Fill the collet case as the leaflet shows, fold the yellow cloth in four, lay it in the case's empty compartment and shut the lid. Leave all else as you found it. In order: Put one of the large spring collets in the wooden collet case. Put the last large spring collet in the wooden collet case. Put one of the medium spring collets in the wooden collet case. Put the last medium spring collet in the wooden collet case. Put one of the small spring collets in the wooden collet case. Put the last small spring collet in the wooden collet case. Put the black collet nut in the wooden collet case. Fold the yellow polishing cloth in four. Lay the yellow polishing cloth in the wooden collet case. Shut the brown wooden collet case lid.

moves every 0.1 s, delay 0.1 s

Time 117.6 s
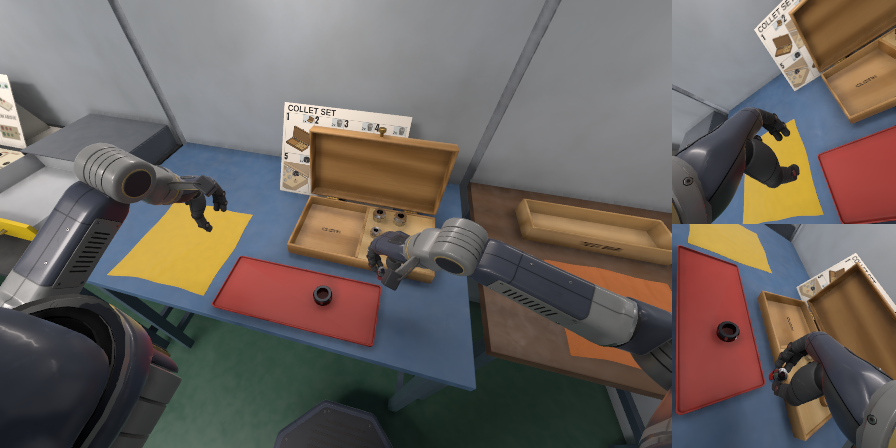C549 R529628329500600499445501584019t515528624i524562625m506562625r490542557l478542551e612583269 L431606348500600500491500400048t515484624i524422626m507422625r490460566l479461559e387591266 E514549

R527505542501510500500e495499507
R524515537501509500500e493505506
R516522525501507500500e493509504
R507525509e495511500
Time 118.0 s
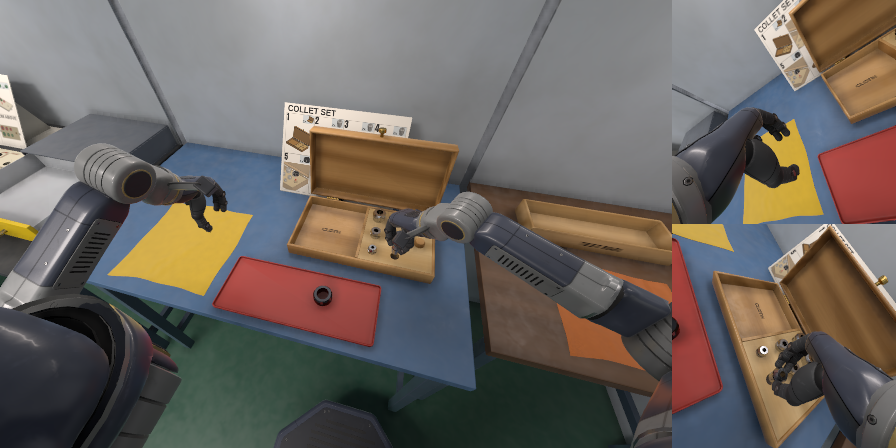C549 R541632349500600500459500591019t515528624i524562625m506562625r490542556l478542551e610583271 L431606348500600500491500400048t515484624i524422626m507422625r490460566l479461559e387592266 E514549

R501520500
R500509498
R501501498500500500500
hold
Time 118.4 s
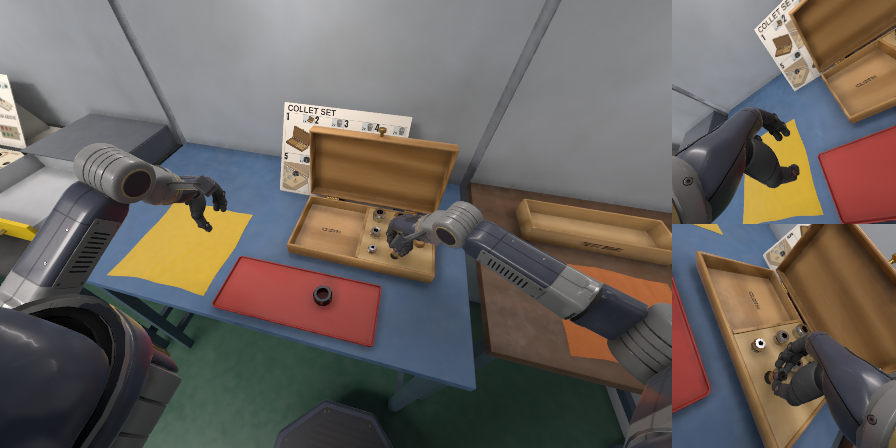C549 R543640351500600500461500592019t515528624i524562625m506562625r490542556l478542551e608586271 L431606348500600500491500400048t515484624i524422626m507422625r490460566l479461559e387591266 E514549

hold
hold
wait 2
R500500499
R500503499
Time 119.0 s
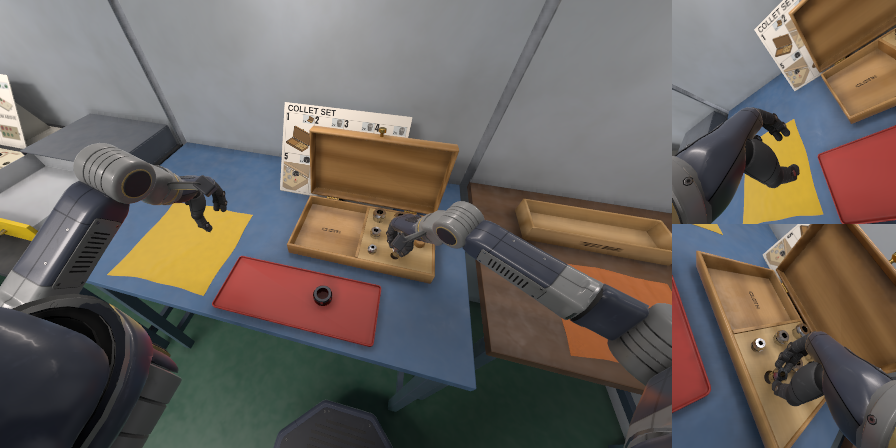C549 R543640351500600500462500592019t515528624i524562625m506562625r490542556l478542551e609586271 L431606348500600500491500400048t515484624i524422626m507422625r490460566l479461559e387591266 E514549

R499505499
R499505500
R500505500
R500505499
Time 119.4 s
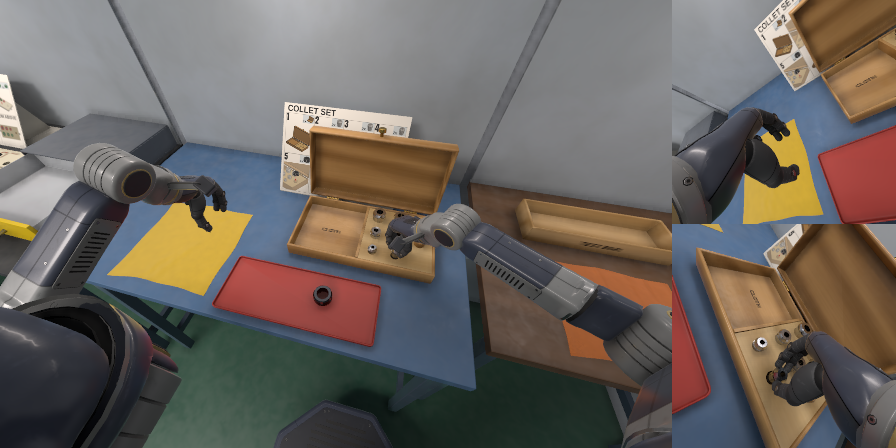C549 R542642352500600500462500592019t515528624i524562625m506562625r490542556l478542551e608587271 L431606348500600500491500400048t515484624i524422626m507422625r490460566l479461559e387591266 E514549

R500504499
R500504499
R501505499
R501505499
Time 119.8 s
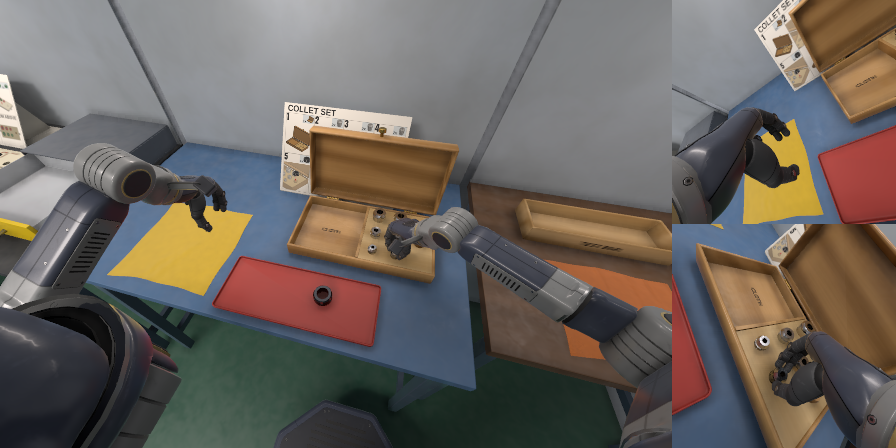C549 R542644352500600500462500592019t515528624i524562625m506562625r490542556l478542551e607588271 L431606348500600500491500400048t515484624i524422626m507422625r490460566l479461559e387591266 E514549

R501505499
R500505499
hold
hold
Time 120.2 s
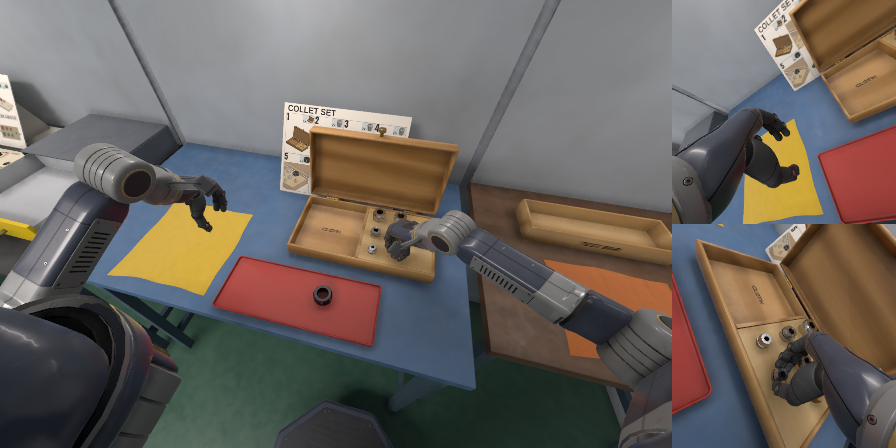C549 R542646352500600500461500592018t515528624i524561625m506562625r490542556l478542551e607590271 L431606348500600500491500400048t515484624i524422626m507422625r490460566l479461559e387591267 E514549

hold
R501500499
Ri498492497m500494498r500501499
R500500499
hold
R501499499
hold
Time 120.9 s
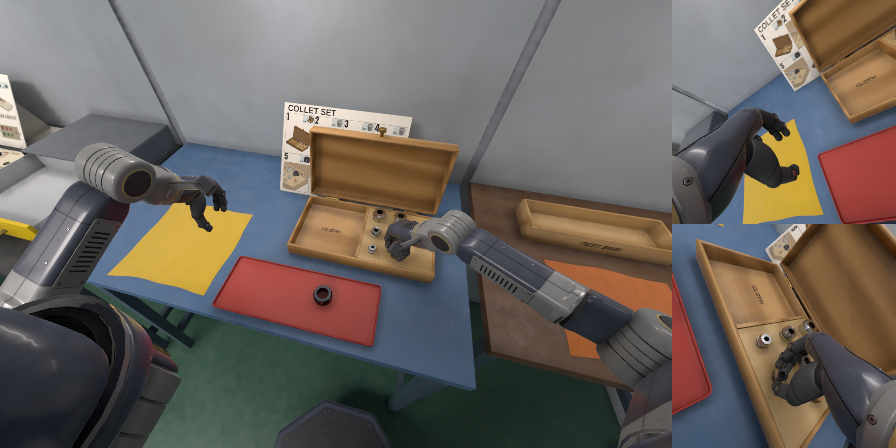C549 R542646352500600500462500592018t515528624i524561625m506562625r490543556l478542551e607590271 L431606348500600500491500400048t515484624i524422626m507422625r490460566l479461559e387591267 E514549

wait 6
Rt501513496i499494498m500494498
Rt500505499i500498499m500498499
Rt500499500i500501500m500501500
Rt500498500i500502500m500502500
Rt500497500i500503500m500503500
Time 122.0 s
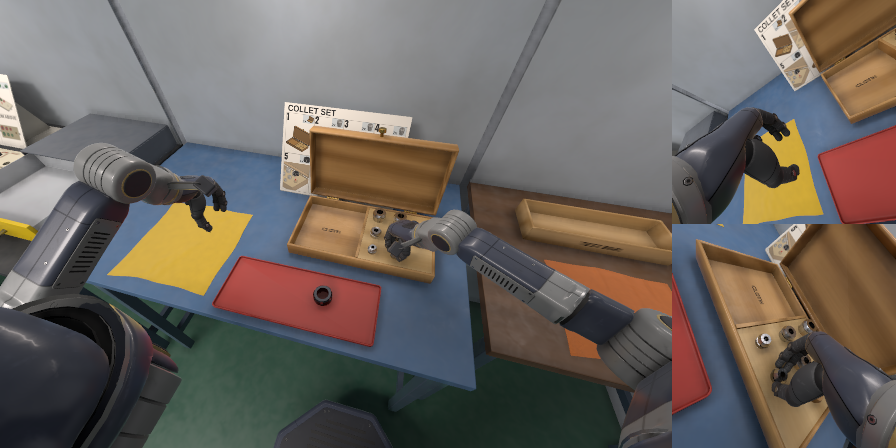C549 R542646352500600500462500592021t515526624i524563625m506563625r490543556l478542551e607590271 L431606348500600500491500400048t515484624i524422626m507422625r490460566l479461559e387591266 E514549

Rt500496500i500504500m500504500
Rt500497500
Rt501500500i500503500m500504500r500498504l501498502
R500499498i500502500r500499504l500498505
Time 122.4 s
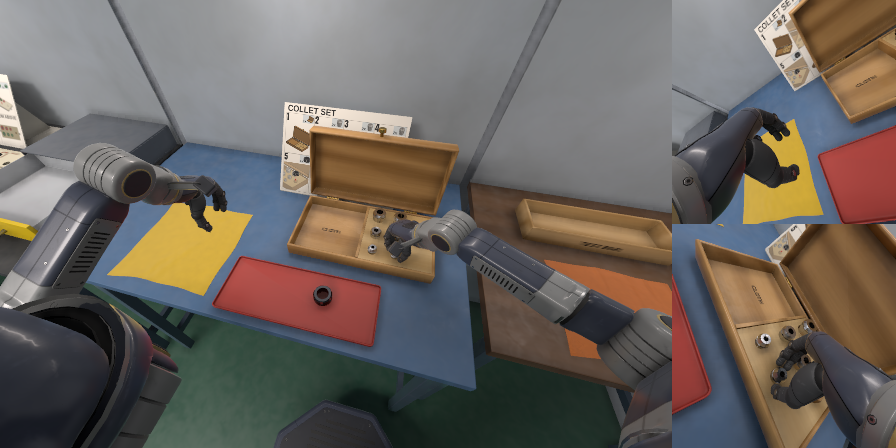C549 R542646352500600500462500592029t514523624i524567625m506567625r490543556l478542551e607590271 L431606348500600500491500400048t515484624i524422626m507422625r490460566l479461559e387591266 E514549

R500495498i500502500r500498507l500499504
R500489499l500499503
R501485499r500501503l500500502
R501484499r500500502
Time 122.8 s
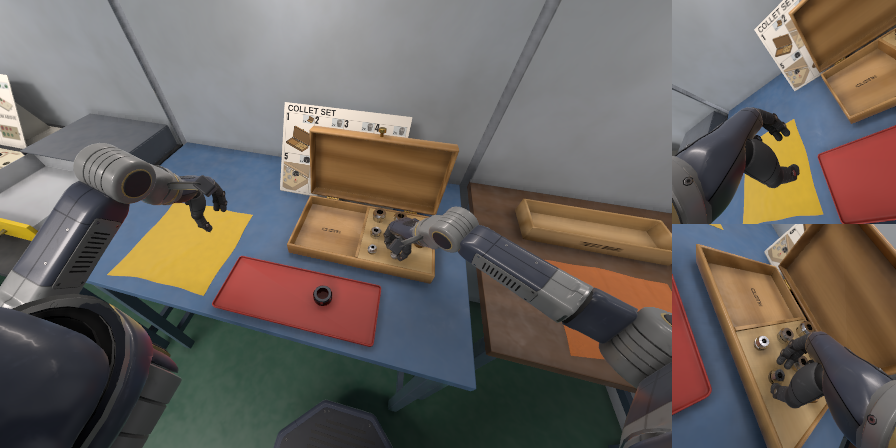C549 R542643352500600500462500592030t515524624i524569625m506570625r490540563l478539556e607589271 L431606348500600500491500400048t515484624i524422626m507422625r490460566l479461559e387591266 E514549

R501489499r500500502l501500502
hold
Rr500500501l501500502
hold
R500498499t500497500i500504500m500503500l500500501
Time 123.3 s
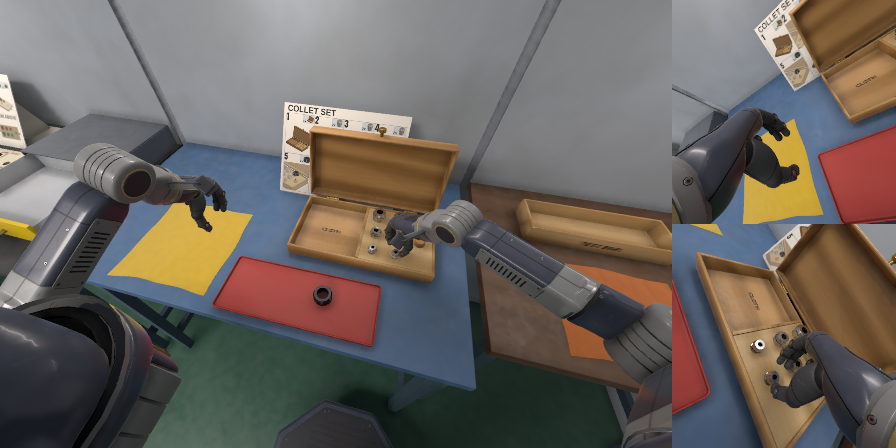C549 R542639352500600500462500592030t515524624i524569625m506570625r490541565l479539559e608587271 L431606348500600500491500400048t515484624i524422626m507422625r490460566l479461559e387591266 E514549

R498490498t500488500i500512500m500512500
R495481495500498500500t500485500i500515500m500515500
R481482488500494500500t500488500e499491507
R465488479500490500500e494494510
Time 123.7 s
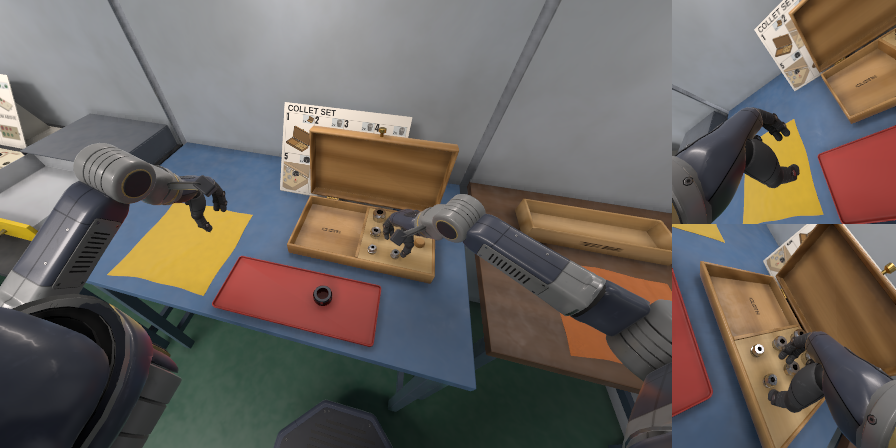C549 R540634351500600500459500591055t515512624i524582625m506583626r490541566l479539559e608585272 L431606348500600500491500400048t515484624i524422626m507422625r490460566l479461559e387591266 E514549

R456494475500488500500e490498512
R454497474500488500500e487500514
R454499473500488500500e484502515
R454499473500487500500e482501516
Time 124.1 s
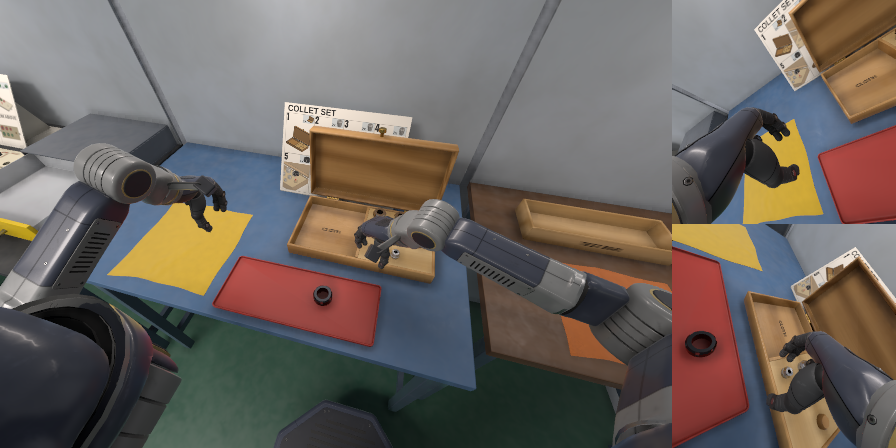C549 R521632340500600500444500583062t515508624i524585625m506585625r490541566l479539559e604584277 L431606348500600500491500400048t515484624i524422626m507422625r490460566l479461559e388591266 E514549

R454498474500487501500e479501517
R455499474500488501500e477501517
R458505475500489500500
R463513478500490500500
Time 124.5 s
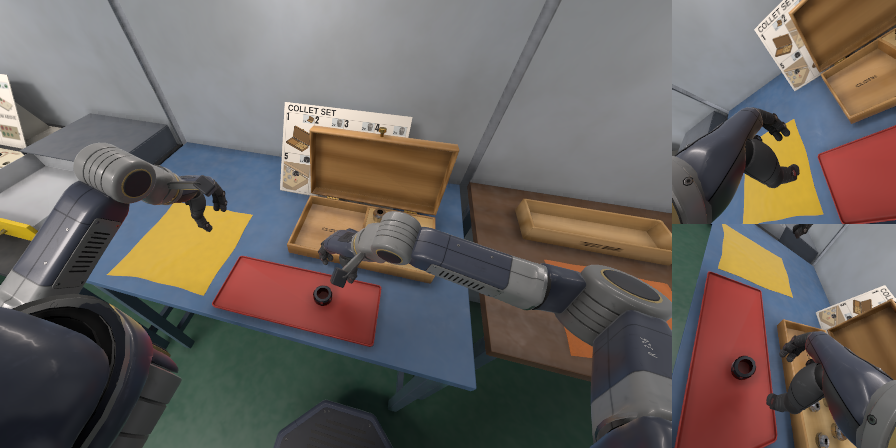C549 R500632329500600500429500570062t515508624i524585625m506585625r490541566l479539559e595584285 L431606348500600500491500400048t515484624i524422626m507422625r490460566l479461559e388591266 E514549

R478520486500493501500
R493522494
R501515498
hold
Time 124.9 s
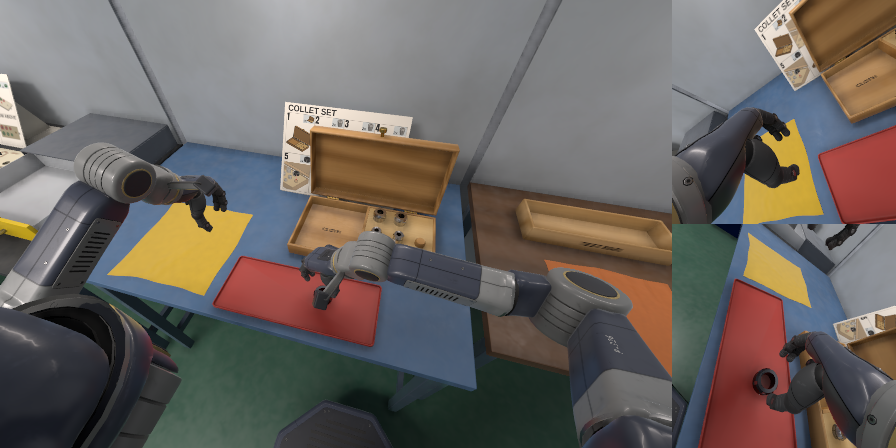C549 R492640324500600500423500564062t515508624i524585625m506585625r490541566l479539559e588589287 L431606348500600500491500400048t515484624i524422626m507422625r490460566l479461559e388591266 E514549

hold
hold
hold
hold
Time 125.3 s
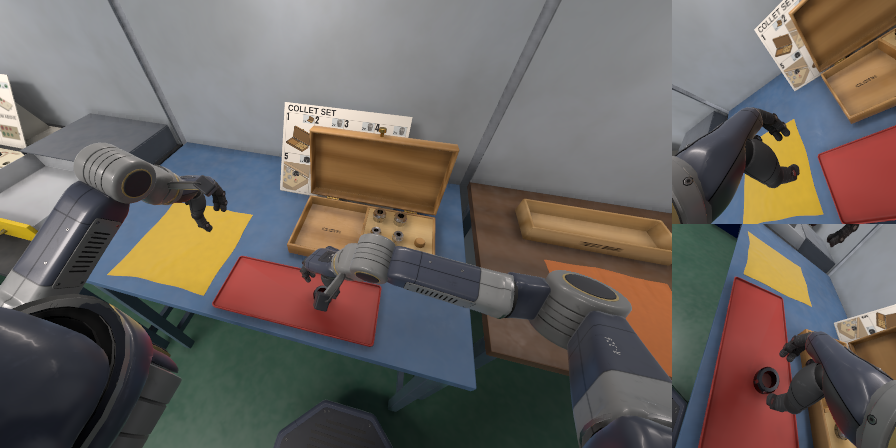C549 R492641324500600500423500564062t515508624i524585625m506585625r490541566l479539559e588590286 L431606348500600500491500400048t515484624i524422626m507422625r490460566l479461559e388591266 E514549

hold
R501506500
R501513500e499503499
R501518499e499505498
R501521499
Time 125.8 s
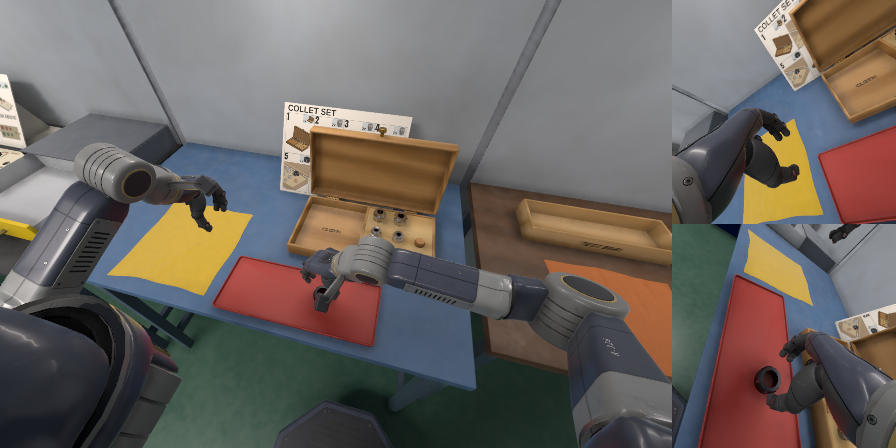C549 R492644324500600500423500564062t515508624i524585625m506585625r490541566l479539559e588590286 L431606348500600500491500400048t515484624i524422626m507422625r490460566l479461559e388591267 E514549

R501520498
R501515499501500500500
R501508499
hold
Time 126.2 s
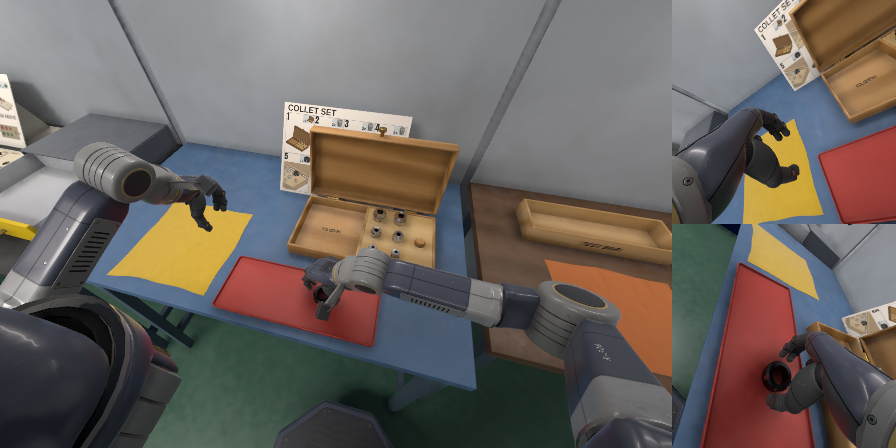C549 R492652324500600500423500564062t515508624i524585625m506585625r490541566l479539559e587594284 L431606348500600500491500400048t515484624i524422626m507422625r490460566l479461559e388591266 E514549

hold
hold
Rt500506500i500494500m500495500
hold
Rt500506500i500495500m500495500
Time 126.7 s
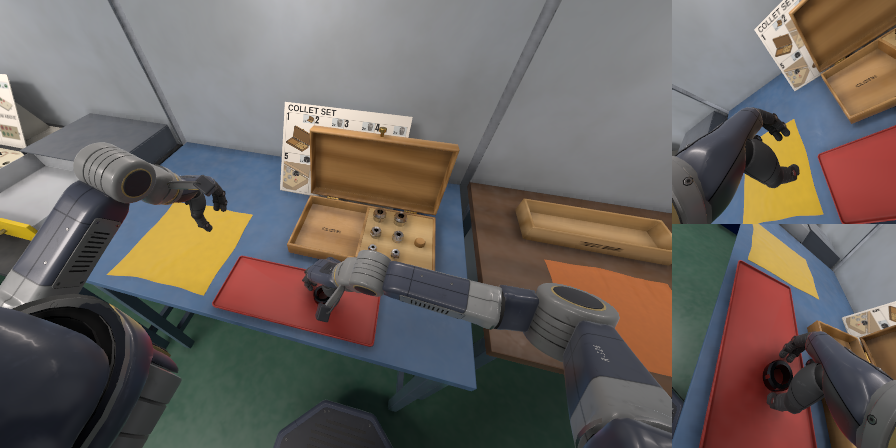C549 R492653324500600500423500564056t515511624i524582625m506583625r490541566l479539559e588595284 L431606348500600500491500400048t515484624i524422626m507422625r490460566l479461559e388591267 E514549

Rt500504500i500495500m500495500
Rt500504500i500495500m500495500
Rt500504500i500495500m500495500
Rt500499500i499500500m500495500
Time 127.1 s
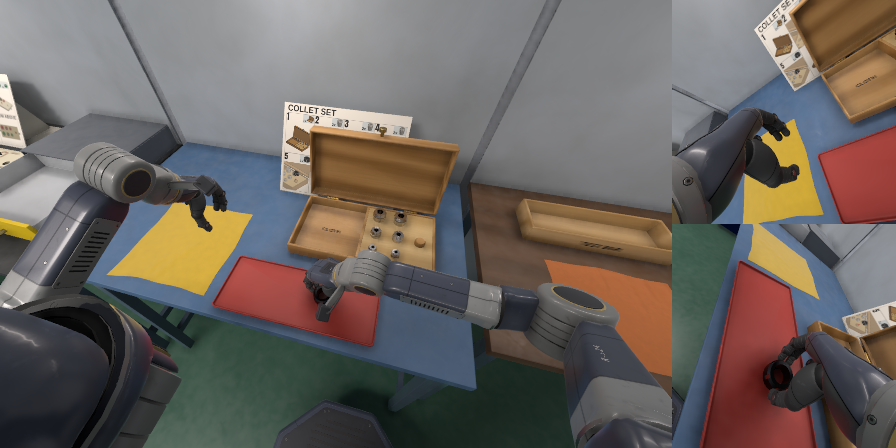C549 R492653324500600500423500564046t515515625i524576625m506576626r490541566l479539559e588595284 L431606348500600500491500400048t515484624i524422626m507422625r490460566l479461559e388591267 E514549

Rt500504499i499498500m500498499
Rt501513498i499494499m500495498r500500498l500500498
Rt501522496i499490498m500492497r500500497l501500497
R501493498t501522496i499489498m500490497
R501483498t501522495i499488498m499489497r500500497l501501497
R501470500r500500497e503484508
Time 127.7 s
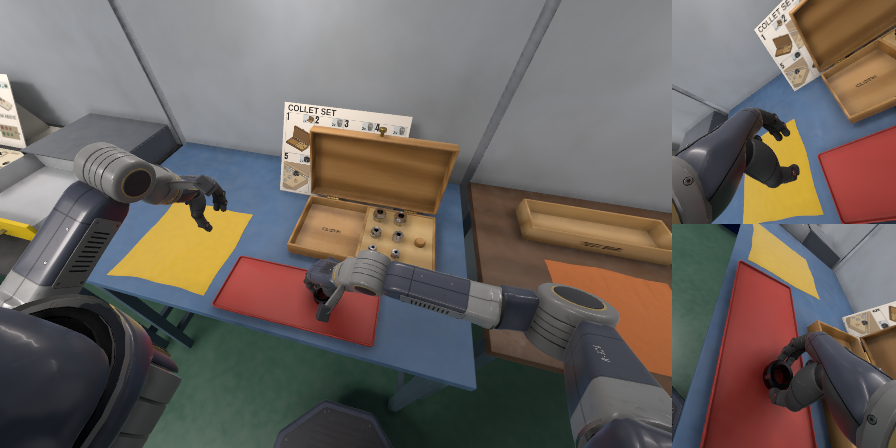C549 R492652324500600500423500564043t515517624i524575625m507575625r490541563l479539557e588594284 L431606348500600500491500400048t515484624i524422626m507422625r490460566l479461559e388591266 E514549

R502457501500501500500l500500498e504477511
R511456504500504500500t502522496m500489497r500500497l500500498e508479506
R525465511500508500500e516484498
R538478518500511500500r500501497l500501498e521489491
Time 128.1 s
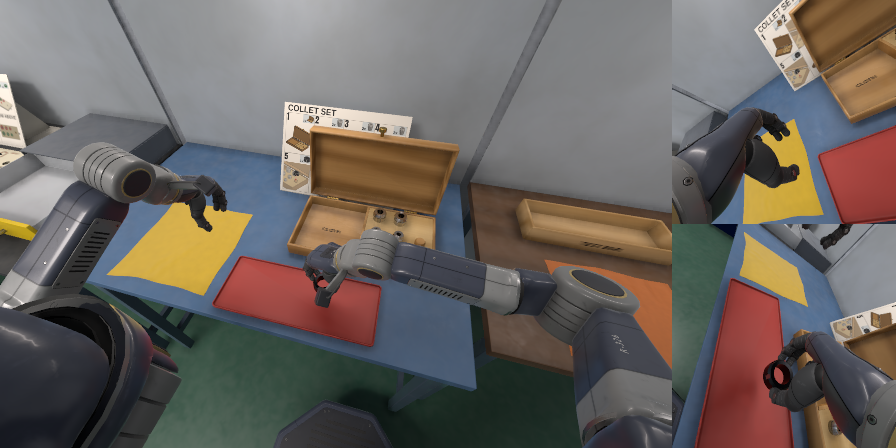C549 R494636325500600500425500566043t515517624i524575625m506575625r490540560l479540554e590587287 L431606348500600500491500400048t515484624i524422626m507422625r490460566l479461559e388591266 E514549

R544490522500513500500e523495486
R546498523500514500500e521499484
R547500524500515500500r500501499l500501499e519500484
R546499523500515500500e517499485
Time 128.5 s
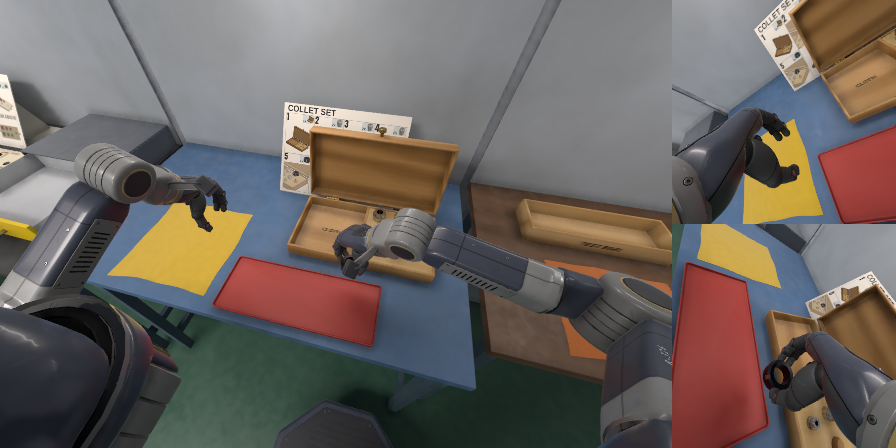C549 R512631335500600500439500580043t515517624i524575625m506575625r490541557l478541552e600584281 L431606348500600500491500400048t515484624i524422626m507422625r490460566l479461559e387591266 E514549

R546498523500515499500e514499487
R546498523500514499500r499501499e512498489
R547499523500514500500e511497490
R547499523500515500500e509497491
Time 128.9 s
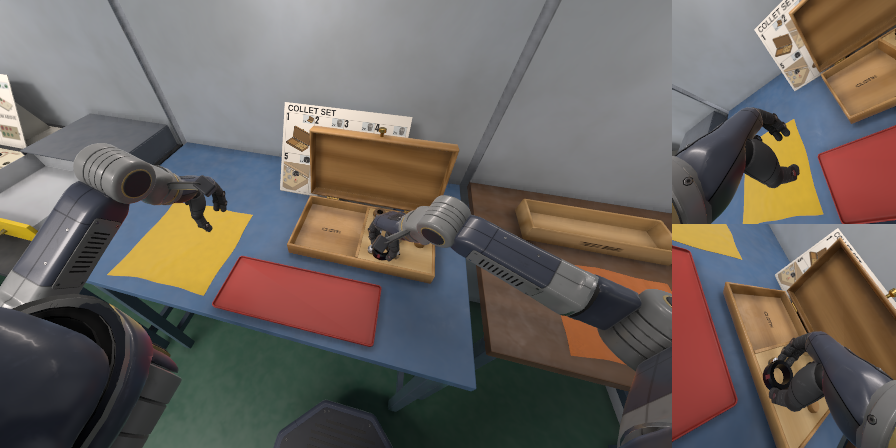C549 R533630346500600500459500591043t515517624i524575625m506575625r490542556l478542551e607584275 L431606348500600500491500400048t515484624i524422626m507422625r490460566l479461559e387591266 E514549

R546499523501515500500e506497494
R545502523501514500500
R543506522500513500500
R532512516500510499500
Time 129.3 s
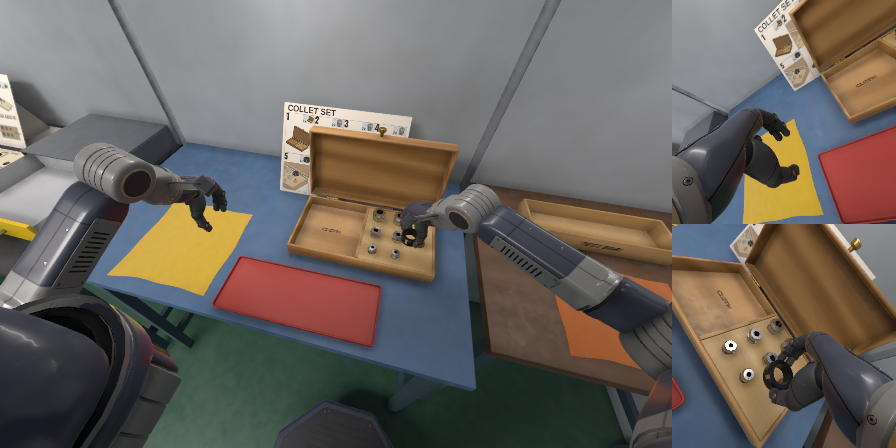C549 R553631357500600500480500598043t515517624i524575625m506575625r489543556l478542551e610583271 L431606348500600500491500400048t515484624i524422626m507422625r490460566l479461559e387591266 E514549

R516518507501506499500
R505516501
R501507499
R500501498500500500500
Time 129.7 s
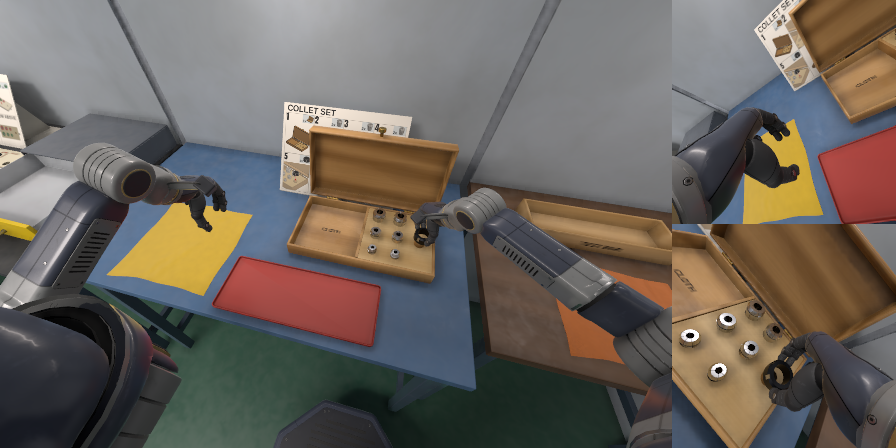C549 R562638362500600500491500600043t515517624i524575625m506575625r489543556l478542551e609586270 L431606348500600500491500400048t515484624i524422626m507422625r490460566l479461559e387591266 E514549

hold
hold
R500498499
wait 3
R500500499
R500502499
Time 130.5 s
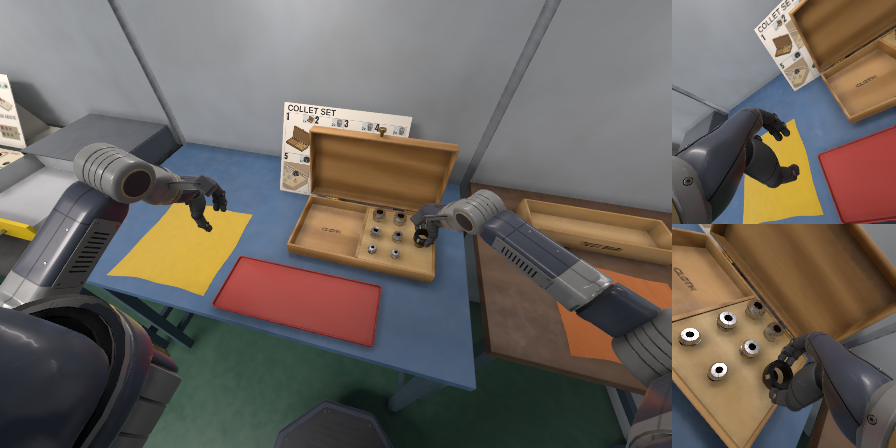C549 R562638362500600500491500600043t515517624i524575625m506575625r489543556l478542551e609586270 L431606348500600500491500400048t515484624i524422626m507422625r490460566l479461559e387591266 E514549

R500504500e499499502
R500505500e499499502
R500504500
R500504499
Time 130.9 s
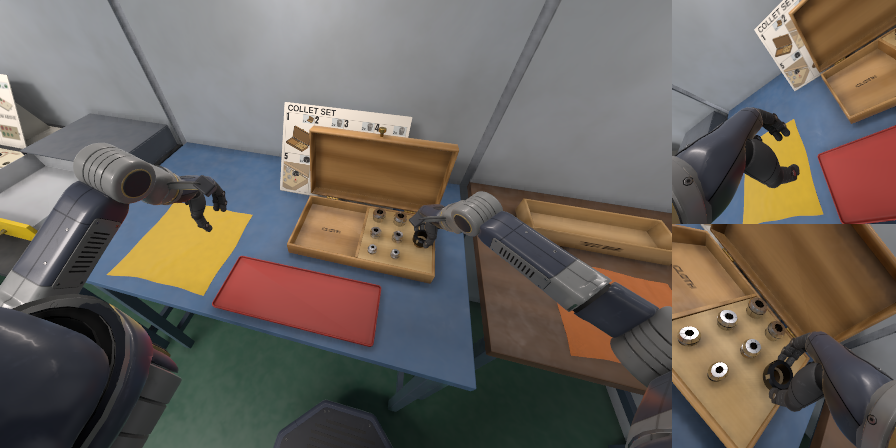C549 R562640362500600500491500600043t515517624i524575625m506575625r489543556l478542551e609586270 L431606348500600500491500400048t515484624i524422626m507422625r490460566l479461559e387591266 E514549

R500504499
R501505499
R501505499
R501505499
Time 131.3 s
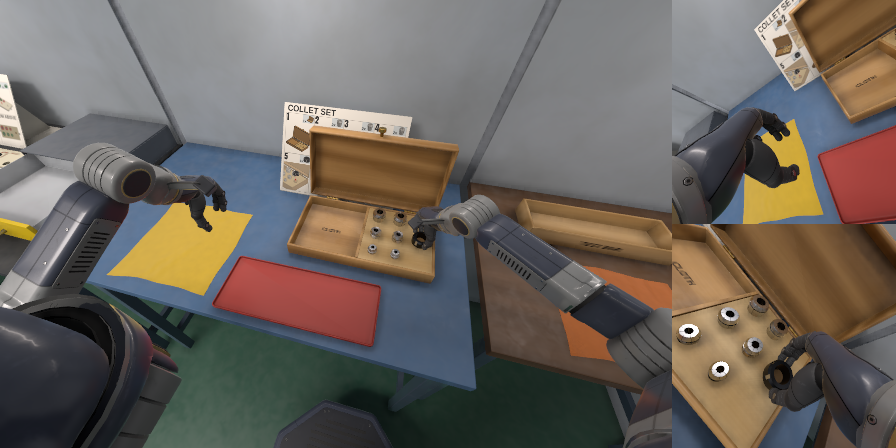C549 R562643362500600500491500600043t515517624i524575625m506575625r489543556l478542551e609588270 L431606348500600500491500400048t515484624i524422626m507422625r490460566l479461559e387591266 E514549

R500504499
R501503499
hold
R501502499
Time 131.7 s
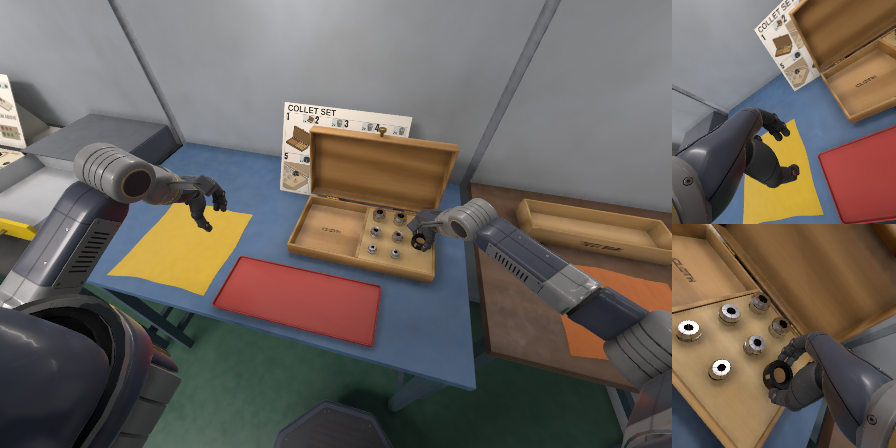C549 R562644362500600500491500600043t515517624i524575625m506575625r489543556l478542551e608589270 L431606348500600500491500400048t515484624i524422626m507422625r490460566l479461559e387591267 E514549

hold
Rt500522495m500491498
R501499499
hold
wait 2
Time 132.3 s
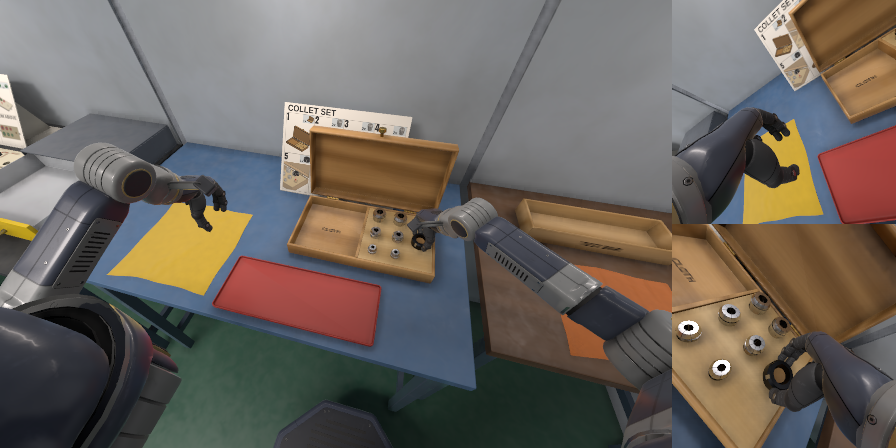C549 R562644362500600500491500600043t515517624i524575625m506575625r489543556l478542551e608589270 L431606348500600500491500400048t515484624i524422626m507422625r490460566l479461559e387591267 E514549

R500499499
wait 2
R501499499
R500499499
hold
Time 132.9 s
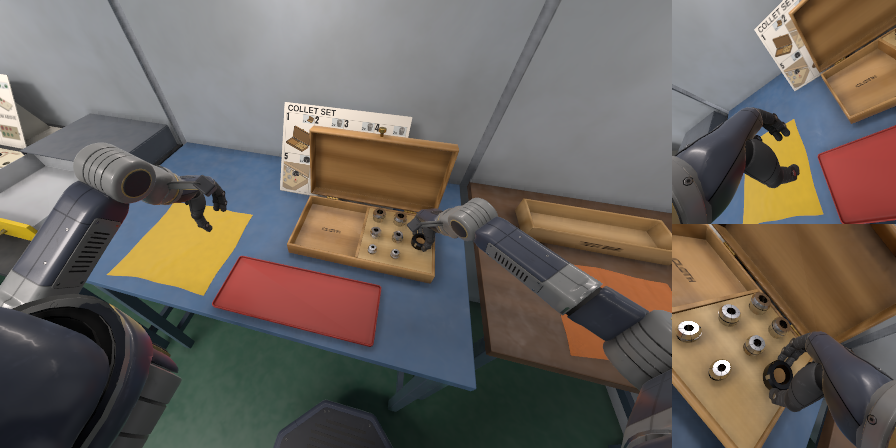C549 R562644362500600500491500600043t515517624i524575625m506575625r489543556l478542551e608589270 L431606348500600500491500400048t515484624i524422626m507422625r490460566l479461559e387591266 E514549

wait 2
Rt502519496i499491498m500492498
Rt501508499i500496499m500496499
Rt500499500i500501500m500501500
Rt500498500i500502500m500502500
Rt500498500i500503500m500503500
Rt500497500i500504500m500504500
Rt500496500i500505500m500505500r500500503l501498502
Rt500498500r500499504l500499503
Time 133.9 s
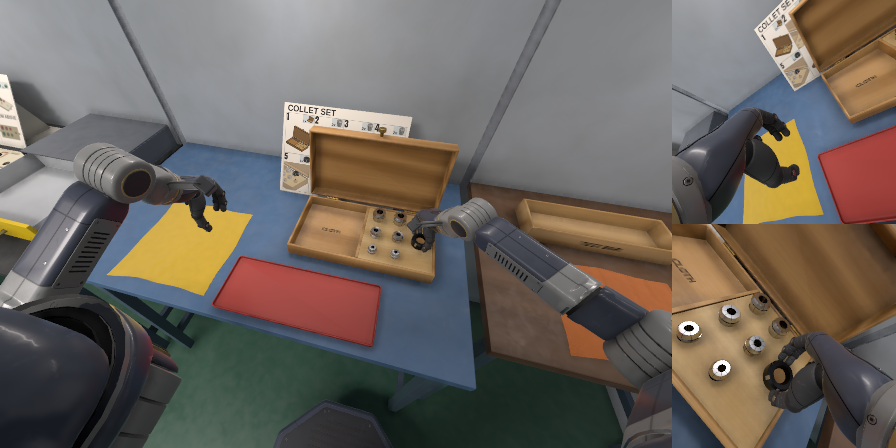C549 R562644362500600500491500600050t514513624i524578625m506578625r489543556l478542551e608589270 L431606348500600500491500400048t515484624i524422626m507422625r490460566l479461559e387591266 E514549

Rr501497505l501498506
Rt501501500r500498505
Rr500499505l500500503
R501494499r500501503l500500502
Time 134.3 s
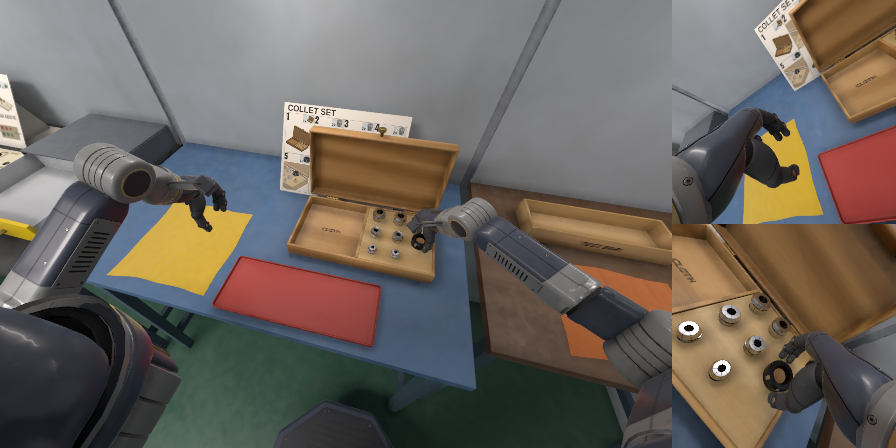C549 R562644362500600500491500600055t514511624i524582625m506582625r490540562l479539557e608589270 L431606348500600500491500400048t515484624i524422626m507422625r490460566l479461559e387591266 E514549

R501487499r500500502l500500502
R501477499
R501468498r500500501
R501469498e505484504
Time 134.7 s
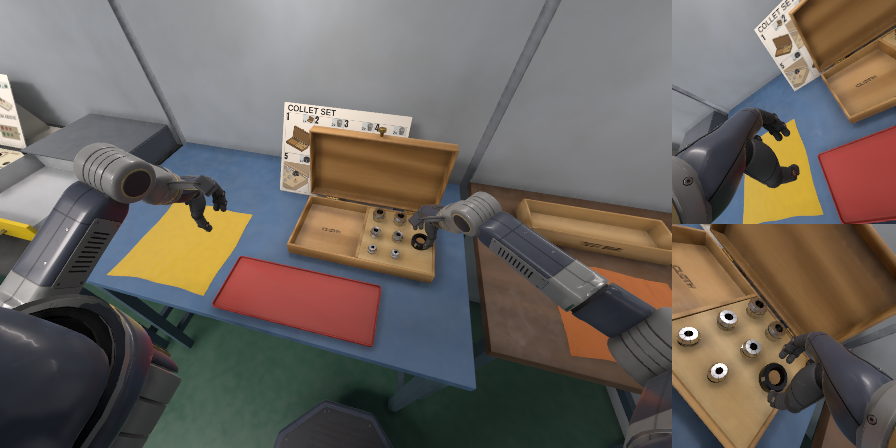C549 R562639362500600500491500600055t515512624i524582625m506582625r490540565l478539559e609586270 L431606348500600500491500400048t515484624i524422626m507422625r490460566l479461559e387591266 E514549

R500476499
R500486499
hold
hold
